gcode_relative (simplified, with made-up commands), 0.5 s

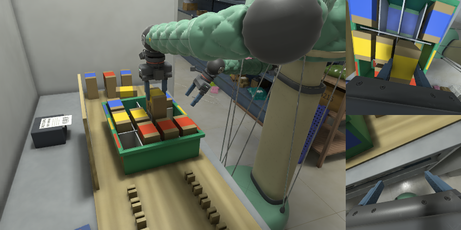R 382 -98 37, 57 0 -82, 0 -100 0, 110. L 590 179 199, 0 1 -100, -98 -21 0, 52. Base. Camera 681 1011 597, -16 -85 -50, -98 17 2

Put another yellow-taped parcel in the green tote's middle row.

T1 G91 G1 X0.3 Y0.0 Z-0.2
T2 G91 G1 X-0.1 Y0.2 Z-65.6 A0.0 B0.0 C0.0 S43.7
